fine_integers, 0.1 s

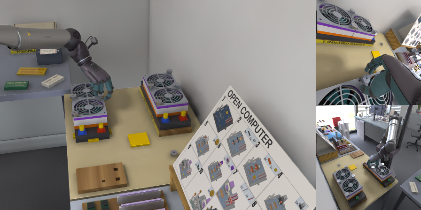R 573 202 99, -1 0 -100, 59 -81 -1, 37, tips 15 21 124, 24 72 126, 7 73 125, -10 40 64, -22 39 58. Base. Camera 246 -1001 848, 36 76 -54, 91 -41 2
57274,20152,9937,-29803,-9747,73,3686,1512,2051,12449,2391,7200,12565,678,7274,12549,-977,4030,6361,-2165,3949,5763,0,0,0

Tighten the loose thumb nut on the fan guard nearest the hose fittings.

57186,20206,9954,-25380,-18425,-13,3695,1484,2022,12472,2391,7207,12554,691,7334,12547,-978,4042,6513,-2153,3873,5894,-11,4,3
